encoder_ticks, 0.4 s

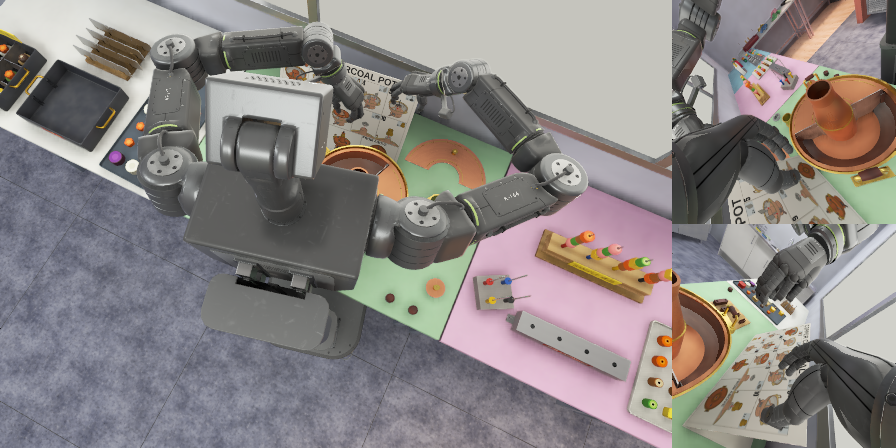R joints 65 59 -77 103 104 -52 -45, 488 -172 309, 2 7 -100, 23 97 8, 52, tips 13 7 105, 20 71 106, 5 70 105, -8 34 55, -18 33 50. L joints 73 27 -82 104 93 -68 -37, 414 -23 330, 3 10 -99, 33 94 10, 21, tips 13 -23 105, 20 -56 106, 5 -56 105, -9 -34 55, -18 -33 50. Torso joints 903. Base. Camera -110 -119 1228, 26 6 -96, 22 -98 0
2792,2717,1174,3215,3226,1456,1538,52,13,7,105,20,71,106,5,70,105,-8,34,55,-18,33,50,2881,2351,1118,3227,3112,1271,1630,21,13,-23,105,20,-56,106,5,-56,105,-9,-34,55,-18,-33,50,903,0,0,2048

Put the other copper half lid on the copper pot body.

2673,2843,1116,3278,2987,1681,1834,29,13,19,105,20,60,106,5,60,105,-8,34,55,-18,33,50,2881,2351,1119,3224,3113,1271,1628,21,13,-22,105,20,-56,106,5,-56,105,-9,-34,54,-18,-33,50,903,0,0,2048
